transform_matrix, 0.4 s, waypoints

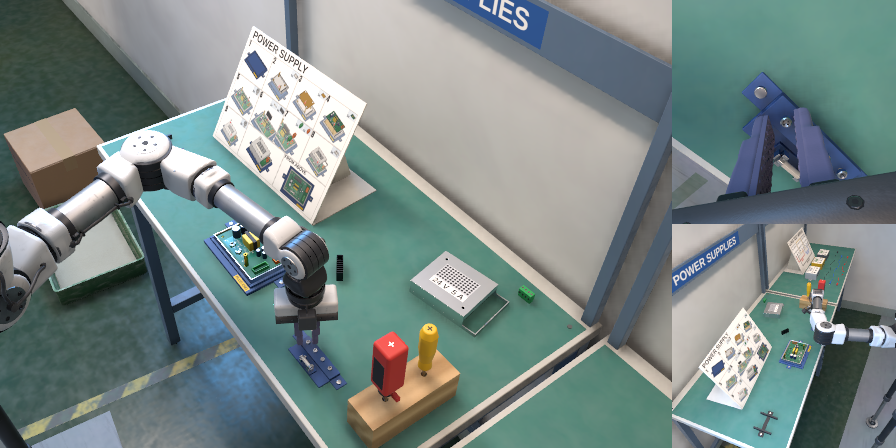R 713 -165 30, 0 0 -100, 91 -41 0, 17. Base. Camera 374 -879 1094, 35 62 -70, 87 -49 0
matrix: 0.409 0.912 -0.003 0.713 0.912 -0.409 -0.002 -0.165 -0.003 -0.002 -1.000 0.030; gripper: 0.017
base: 0.000 0.000 0.000

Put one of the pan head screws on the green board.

matrix: 0.408 0.913 -0.002 0.713 0.913 -0.409 -0.003 -0.165 -0.003 -0.001 -1.000 0.024; gripper: 0.000
